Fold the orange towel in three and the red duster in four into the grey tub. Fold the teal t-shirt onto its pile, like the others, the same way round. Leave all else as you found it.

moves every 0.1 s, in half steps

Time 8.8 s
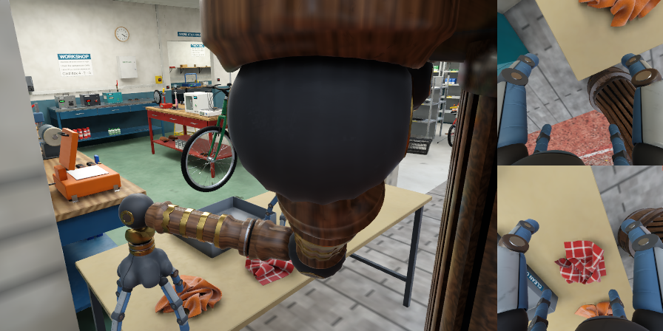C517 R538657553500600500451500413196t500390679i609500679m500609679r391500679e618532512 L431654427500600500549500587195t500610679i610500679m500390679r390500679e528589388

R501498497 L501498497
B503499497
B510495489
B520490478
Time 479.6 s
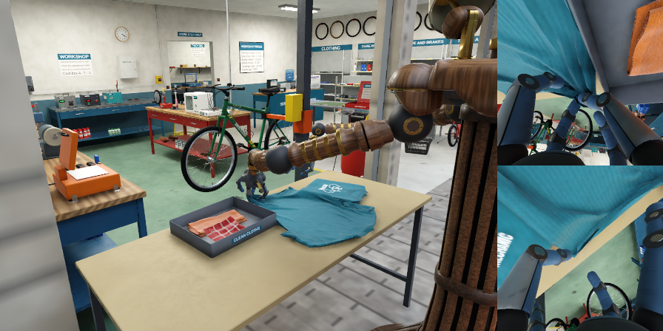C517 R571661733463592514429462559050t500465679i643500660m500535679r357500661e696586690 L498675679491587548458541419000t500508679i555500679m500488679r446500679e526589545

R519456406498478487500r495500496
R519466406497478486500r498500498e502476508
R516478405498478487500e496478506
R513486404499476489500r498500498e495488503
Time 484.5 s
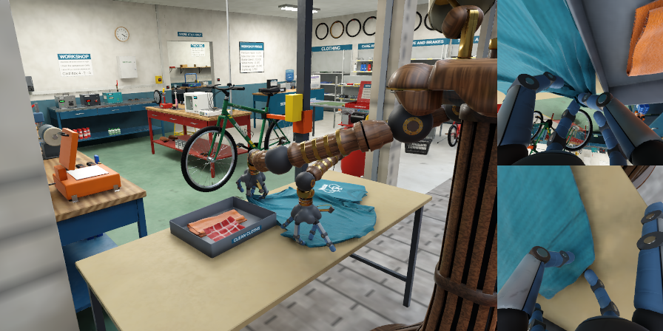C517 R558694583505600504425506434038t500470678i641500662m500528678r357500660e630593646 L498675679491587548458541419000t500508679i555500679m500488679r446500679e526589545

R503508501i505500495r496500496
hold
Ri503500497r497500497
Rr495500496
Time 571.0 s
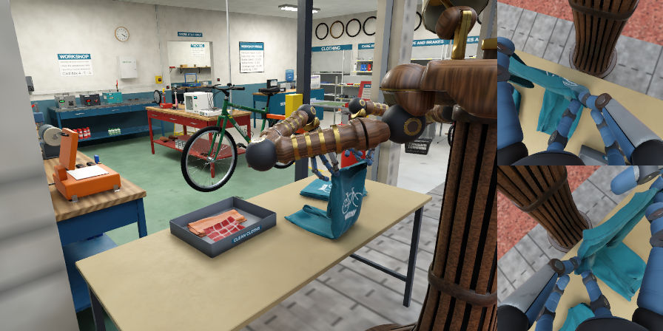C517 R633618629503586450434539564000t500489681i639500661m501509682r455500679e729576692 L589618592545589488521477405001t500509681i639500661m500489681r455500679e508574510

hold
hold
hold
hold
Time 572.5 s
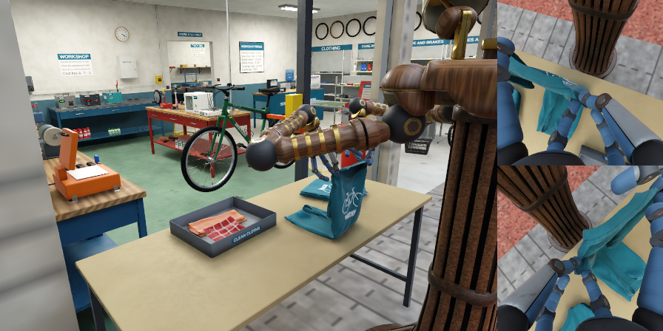C517 R633618629503586450434539564000t500489681i639500661m501509682r455500679e730577692 L589618592545589488521476405001t500509681i639500661m500489681r455500679e508574510

Li484500510
Li484500510
Li483500509
Li483500508
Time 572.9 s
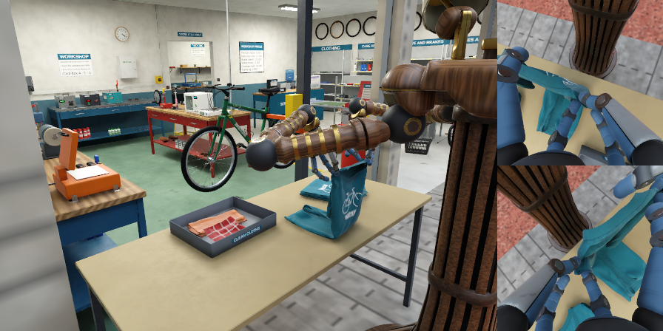C517 R633618629503586450434539564000t500489681i639500661m501509682r455500679e730577692 L589618592545589488521476405001t500509681i622500672m500489681r455500679e508574510

Li483500507
Li482500506
Li482500505
Li482500504
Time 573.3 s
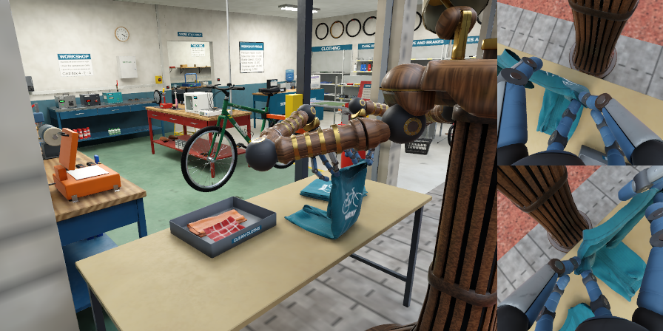C517 R633618629503586450434539564000t500489681i639500661m501509682r455500679e730577692 L589618592545589488521476405001t500509681i600500681m500489681r455500679e508574510

Li482500503
Li482500502
Ri496500503 Li482500501
Ri487500509 Li483500500
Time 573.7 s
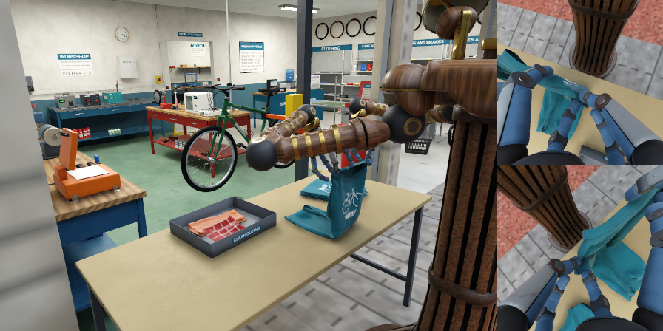C517 R633618629503586450434539564000t500489681i639500661m501509682r455500679e730577692 L589618592545589488521476405001t500510681i578500684m500489680r455500679e508574510

Ri484500510 Li486500499
Ri484500509 Li490500499
Ri483500508 Li492500498
Ri483500507 Li493500498
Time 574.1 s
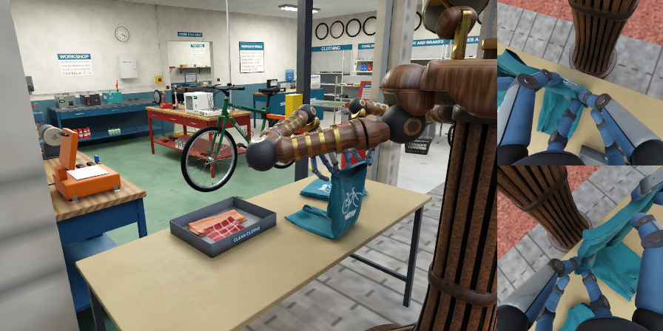C517 R633618629503586450434539564000t500489681i620500673m501509682r455500679e730577692 L589618592545589488521476405001t500510681i563500682m500489681r455500679e508574510

Ri483500507 Li494500498
Ri482500506 Li494500498
Ri482500505 Li496500498
Ri482500504
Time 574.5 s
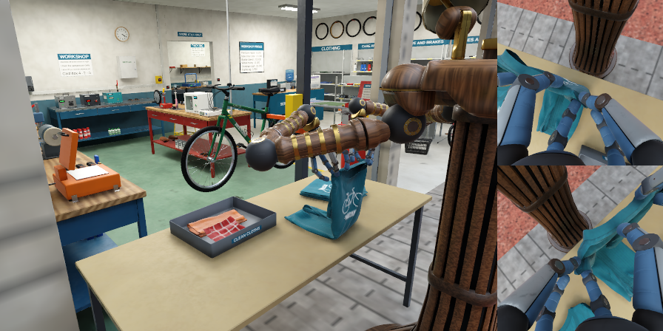C517 R633618629503586450434539564000t500489681i598500681m501509682r455500679e730577692 L589618592545589488521476405001t500509681i556500680m500489681r455500679e508574510

Ri482500503
Ri482500502
Ri482500501
R499500498501500502500i484500500
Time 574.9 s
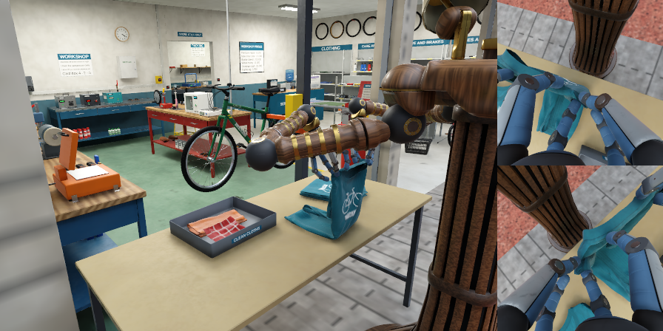C517 R633618629503586450434539564000t500489682i576500684m501509682r455500679e730577692 L589618592545589488521476405001t500509681i555500679m500489681r455500679e508574510

R490504498500496504500i487500499 L495504504
R480510501497492508500i491500499 L491510513
R468520502497488513500i493500498 L486518522501500497500
R460526504497486517500i494500498 L484522526
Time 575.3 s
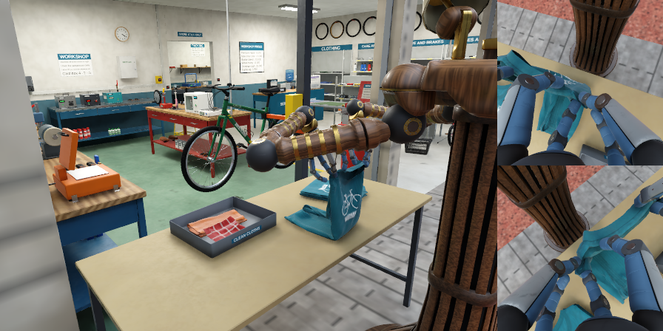C517 R628620630500586449429536560000t500489682i563500683m500509682r455500679e727580692 L587621595546588488520476405001t500509681i555500679m500489681r455500679e508576512

R459526507497484517500i495500498 L480524528501500497500
R460526509497484517500i495500498 L480526528504498498500
R462528510497484517500i495500498 L480528528502498499500e503510512
R462530510499486516500 L482528527500500500500
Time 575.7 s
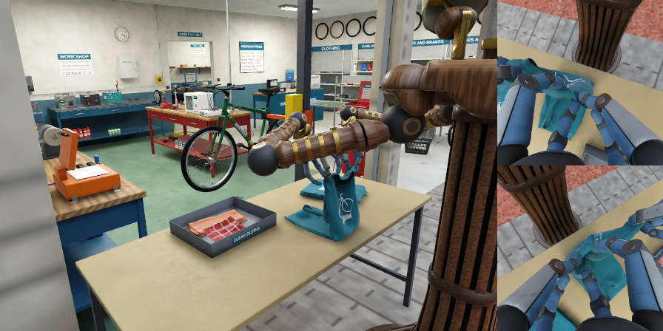C517 R619627632496584446418528549000t500489682i556500680m500509682r455500679e722588690 L582627602547587489520477405001t500509681i555500679m500489681r455500679e509579514

R463532511498486514500 L480530528
R463534511498484514500 L480532528499500503500
R465532515498484514500e473518495 L477532527498500501500
R468532516498486514500 L479534526
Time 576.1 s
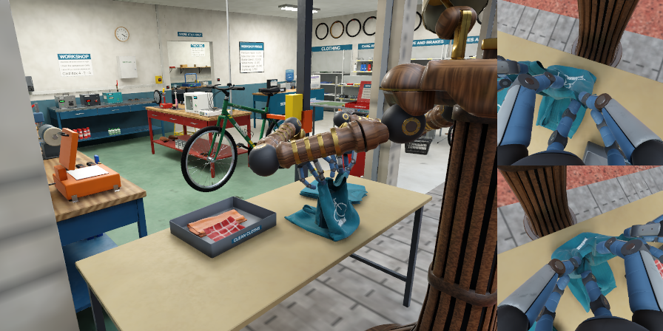C517 R610634635494582444410520538000t500489682i555500679m500509682r455500679e716593689 L577634608547587487520475405001t500509681i555500679m500489681r455500679e510582519

R469532519500488513500 L479534526499500503500
R473532522501490511500 L477532527499502503500
R475532526500494504500 L477532527499502503500e507504532
R476534528 L477534527497502504500e506500535
